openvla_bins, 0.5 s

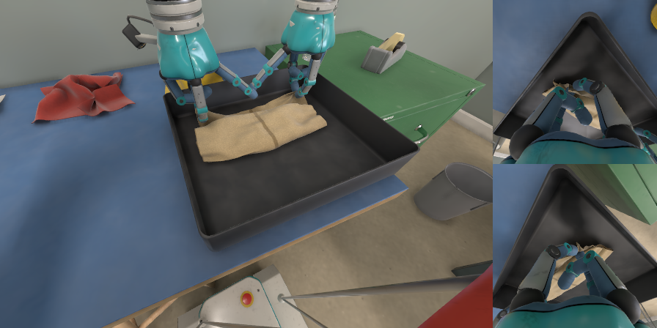R 102 -152 377, 1 63 78, 29 74 -61, 0, tips 0 -3 121, -17 0 79, 0 10 124, -98 0 107. L -79 -89 327, 1 63 78, -36 -72 59, 0, tips 0 5 122, -17 0 79, 0 -8 122, -98 0 106. Base. Head -26 52. Camera 253, 0 -62 -78

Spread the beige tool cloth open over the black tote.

128 128 126 128 128 128 0 128 128 128 128 128 128 128 128 128 128 128 128 128 128 125 128 128 128 0 128 128 128 128 128 128 128 128 128 128 128 128 128 128 128 128 128
